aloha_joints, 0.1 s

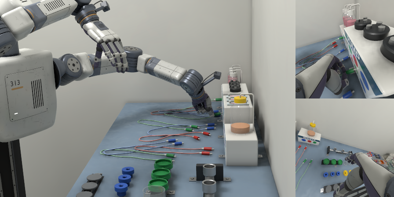R joints 125 8 -79 95 -91 101 -93, 443 77 345, 0 0 -100, 100 0 0, 96, tips 15 -12 123, 21 106 124, 4 106 125, -13 107 122, -28 104 102. L joints 25 88 -36 94 48 -91 145, 421 686 22, 34 21 -92, 60 -80 4, 0, tips 16 -38 107, 19 -53 108, 7 -44 67, -10 -42 59, -22 -41 54. Torso joints 624. Base. Camera 1455 -973 614, -62 74 -25, 78 63 -5
[0.432, 1.536, -0.624, 1.647, 0.836, -1.584, 2.523, 0.00, 0.016, -0.038, 0.107, 0.019, -0.053, 0.108, 0.007, -0.044, 0.067, -0.010, -0.042, 0.059, -0.022, -0.041, 0.054, 2.173, 0.135, -1.376, 1.660, -1.597, 1.762, -1.623, 1.00, 0.015, -0.012, 0.123, 0.021, 0.106, 0.124, 0.004, 0.106, 0.125, -0.013, 0.107, 0.122, -0.028, 0.104, 0.102, 0.624, 0.000, 0.000, 0.000]

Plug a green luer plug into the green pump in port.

[0.437, 1.529, -0.620, 1.640, 0.829, -1.587, 2.517, 0.00, 0.018, -0.043, 0.104, 0.020, -0.047, 0.105, 0.007, -0.045, 0.065, -0.010, -0.043, 0.058, -0.022, -0.041, 0.052, 2.172, 0.134, -1.377, 1.658, -1.598, 1.761, -1.625, 1.00, 0.015, -0.012, 0.123, 0.021, 0.106, 0.124, 0.004, 0.106, 0.125, -0.013, 0.107, 0.122, -0.028, 0.104, 0.102, 0.624, 0.000, 0.000, 0.000]
